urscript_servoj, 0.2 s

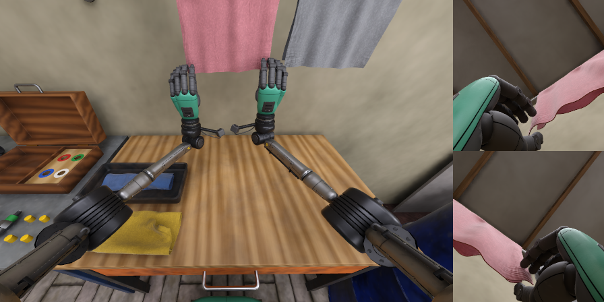R joints 58 13 -46 57 -135 -80 152, 649 -114 1201, 72 1 70, -70 1 72, 21, tips 15 28 125, 21 64 126, 4 64 126, -13 65 122, -28 67 109. L joints 59 13 -52 54 -131 -84 151, 646 106 1185, 71 0 70, 70 0 -71, 22, tips 15 -28 124, 21 -65 125, 4 -64 125, -13 -65 122, -28 -68 109. Torso joints 250. Base. Head 0 34. Camera 140 0 1311, 75 0 -66, 0 -100 0
servoj([1.0107, 0.2279, -0.8043, 0.9910, -2.3610, -1.3966, 2.6503]) # right
rq_move(199) # right
set_thumb([0.015, 0.028, 0.125]) # right
set_index([0.021, 0.064, 0.126]) # right
set_middle([0.004, 0.064, 0.126]) # right
set_ring([-0.013, 0.065, 0.122]) # right
set_little([-0.028, 0.067, 0.109]) # right
servoj([1.0347, 0.2248, -0.9017, 0.9472, -2.2835, -1.4746, 2.6321]) # left
rq_move(198) # left
set_thumb([0.015, -0.028, 0.124]) # left
set_index([0.021, -0.065, 0.125]) # left
set_middle([0.004, -0.064, 0.125]) # left
set_ring([-0.013, -0.065, 0.122]) # left
set_little([-0.028, -0.068, 0.109]) # left
set_torso([0.250])
set_base([0.000, 0.000, 0.0000])
set_head([-0.0010, 0.6014])

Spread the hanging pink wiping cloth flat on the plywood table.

servoj([1.0127, 0.2286, -0.8039, 0.9931, -2.3599, -1.3930, 2.6489]) # right
rq_move(217) # right
set_thumb([0.015, 0.032, 0.124]) # right
set_index([0.021, 0.061, 0.125]) # right
set_middle([0.004, 0.062, 0.125]) # right
set_ring([-0.013, 0.058, 0.122]) # right
set_little([-0.027, 0.060, 0.109]) # right
servoj([1.0363, 0.2250, -0.9014, 0.9473, -2.2828, -1.4731, 2.6323]) # left
rq_move(218) # left
set_thumb([0.015, -0.032, 0.124]) # left
set_index([0.021, -0.061, 0.125]) # left
set_middle([0.004, -0.059, 0.125]) # left
set_ring([-0.013, -0.060, 0.122]) # left
set_little([-0.028, -0.063, 0.109]) # left
